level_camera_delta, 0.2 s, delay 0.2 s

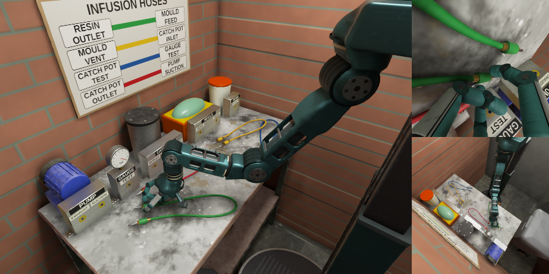R -203 693 568, -65 74 -16, -72 -67 -18, 37, tips 0 30 106, 22 13 152, -22 13 152. Base. Camera 705, 0 57 82, 100 0 0

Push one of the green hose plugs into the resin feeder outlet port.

R501505500499500500499t500500500i500500500m500500500 B500500500
